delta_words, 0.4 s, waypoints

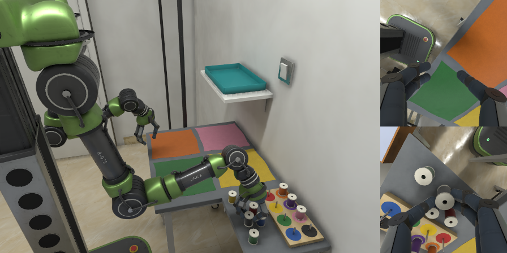R 185 709 610, 0 100 0, -84 0 54, 23, tips 0 -20 145, 12 21 146, -12 19 146. L -218 645 1022, 0 100 0, 71 0 70, 46, tips 0 32 146, 12 -31 147, -12 -31 147. Base. Camera 777, -2 50 87, 100 3 0

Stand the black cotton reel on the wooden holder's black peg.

R right 28 up 55 near 4 tipaway 0 close 15t500508497i500493498m500493498 L up 1 ccw 1 open 1t500500500i500499500m500499500 B500500500
